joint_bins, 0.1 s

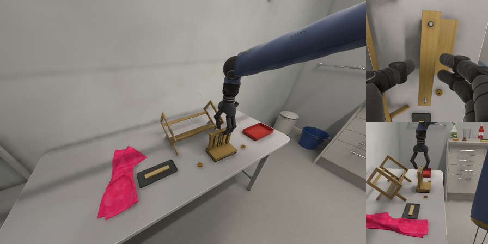R joints 128 16 -128 99 -59 31 -52, 783 -42 170, 0 0 -100, -74 -67 0, 37, tips 0 -30 176, 15 29 178, -15 29 178. Torso joints 510. Base. Camera 143 21 597, 81 23 -54, 27 -96 0

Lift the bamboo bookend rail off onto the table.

128 128 128 127 128 128 128 63 128 128 128 128 128 128 128 128 128 128 128 128 128
